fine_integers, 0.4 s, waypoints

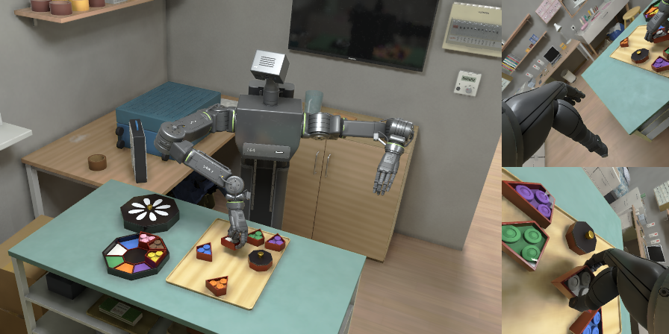R 512 -89 59, 3 -31 -95, 78 60 -17, 50, tips 13 8 105, 20 71 105, 5 71 105, -8 34 51, -18 33 46. L 450 401 302, 0 0 -100, -91 42 0, 81, tips 13 10 103, 18 -89 104, 3 -90 105, -11 -90 102, -24 -88 86. Base. Camera 1939 -6 1143, -88 -3 -48, -6 100 6
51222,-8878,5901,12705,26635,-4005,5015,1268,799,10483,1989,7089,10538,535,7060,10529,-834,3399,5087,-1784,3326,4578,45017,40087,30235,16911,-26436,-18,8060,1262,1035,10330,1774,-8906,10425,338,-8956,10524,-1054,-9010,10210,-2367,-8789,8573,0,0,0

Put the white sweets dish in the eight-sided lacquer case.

52418,-17219,9417,10974,27312,-3909,3522,1357,2691,10249,1889,6062,10526,515,6127,10387,-834,3399,4887,-1784,3426,4378,44985,40066,30237,16912,-26436,-19,8060,1262,1035,10330,1774,-8906,10425,338,-8956,10524,-1054,-9010,10210,-2367,-8789,8573,-5,-13,-1
